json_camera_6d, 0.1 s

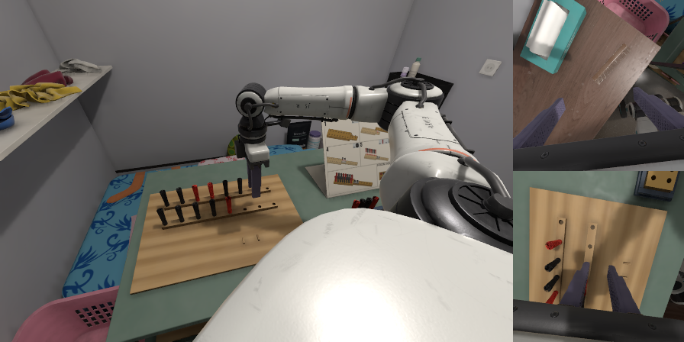R -7 51 621, 1 79 61, 25 59 -77, 34. L -566 312 40, 0 79 62, 57 -50 65, 128. Base. Head -55 38. Camera 1313, 0 -79 -62
{"right": {"position": [-0.007, 0.051, 0.621], "rotation": [0.968, -0.161, 0.190, 0.249, 0.589, -0.769], "gripper": 0.034}, "left": {"position": [-0.566, 0.312, 0.040], "rotation": [-0.819, -0.354, 0.451, 0.573, -0.504, 0.646], "gripper": 0.128}, "base": [0.000, 0.000, 0.000], "head": [-0.960, 0.664]}

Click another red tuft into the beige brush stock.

{"right": {"position": [-0.064, 0.055, 0.629], "rotation": [0.968, -0.154, 0.196, 0.249, 0.595, -0.764], "gripper": 0.034}, "left": {"position": [-0.566, 0.311, 0.040], "rotation": [-0.819, -0.354, 0.451, 0.573, -0.505, 0.645], "gripper": 0.128}, "base": [0.000, 0.000, 0.000], "head": [-0.960, 0.664]}
